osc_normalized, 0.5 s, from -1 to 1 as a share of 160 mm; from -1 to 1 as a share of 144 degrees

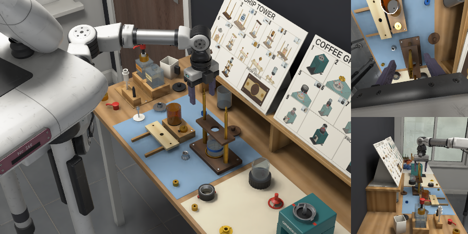R 751 -67 218, 0 -1 -100, 96 -29 0, 69. Camera -439 -973 1329, 59 51 -62, 62 -78 -5

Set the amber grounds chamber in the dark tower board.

[0.076, 0.694, -0.355, 0.000, 0.000, -0.015, -0.26]
